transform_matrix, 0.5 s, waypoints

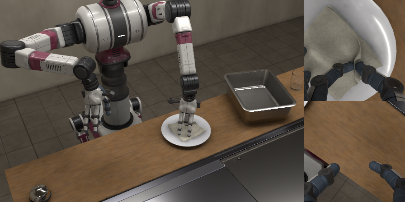R 548 -252 202, 20 17 -97, 64 -77 0, 49, tips 0 -34 145, 23 103 129, 0 32 146, -23 103 129. L 568 148 30, -4 4 -100, -73 68 5, 0, tips 0 10 144, 23 -83 143, 0 -7 145, -23 -82 143. Camera 1728 -638 1231, -70 36 -61, 47 89 -1
right matrix: 0.740 0.642 0.200 0.548 0.620 -0.767 0.166 -0.252 0.260 0.001 -0.966 0.202; gripper: 0.049; thumb: 0.000 -0.034 0.145; index: 0.023 0.103 0.129; middle: 0.000 0.032 0.146; ring: -0.023 0.103 0.129
left matrix: -0.682 -0.731 -0.039 0.568 -0.732 0.681 0.037 0.148 -0.001 0.054 -0.999 0.030; gripper: 0.000; thumb: 0.000 0.010 0.144; index: 0.023 -0.083 0.143; middle: 0.000 -0.007 0.145; ring: -0.023 -0.082 0.143

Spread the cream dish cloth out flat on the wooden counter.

right matrix: 0.741 0.642 0.200 0.547 0.620 -0.767 0.166 -0.252 0.260 0.001 -0.966 0.202; gripper: 0.050; middle: 0.000 0.032 0.147
left matrix: -0.681 -0.731 -0.039 0.572 -0.732 0.680 0.037 0.144 -0.001 0.054 -0.999 0.066; thumb: 0.000 -0.012 0.131; index: 0.023 -0.079 0.145; middle: 0.000 0.025 0.124; ring: -0.023 -0.078 0.145
